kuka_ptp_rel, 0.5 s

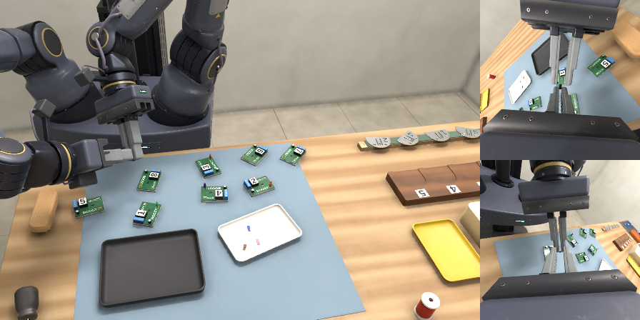R joints 4 64 47 68 1 88 -138, 418 81 105, -68 55 -49, 25 80 55, 13. L joints -34 18 14 132 -81 61 74, 394 99 91, 69 25 -68, -25 -80 -55, 4. Torso joints 382. Camera 1014 278 636, -75 3 -67, 1 100 4

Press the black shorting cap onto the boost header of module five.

R: PTP_REL {A1 -0.05, A2 0.08, A3 0.00, A4 1.09, A5 0.01, A6 -1.14, A7 0.03}
R: GRIP(0.2)
L: GRIP(0.0)
